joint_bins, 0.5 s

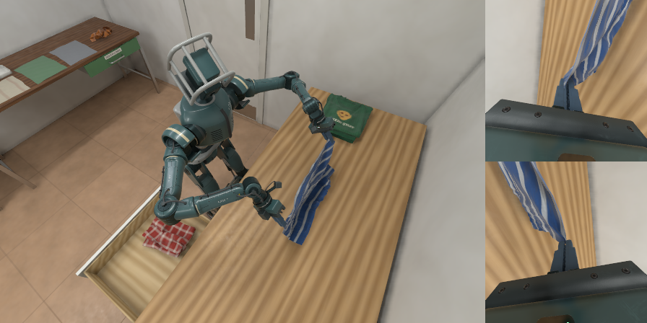R joints 97 55 -88 106 62 -70 -34, 586 -253 1057, 67 0 -74, 74 -1 67, 2. L joints 86 53 -75 104 58 -75 -38, 591 245 1055, 67 0 -74, -74 0 -67, 2. Torso joints 377. Base. Camera 646 -567 1902, -34 46 -82, 83 55 -4

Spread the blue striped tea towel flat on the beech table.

116 148 117 165 109 133 152 0 109 148 122 166 113 132 152 0 129 128 128 128
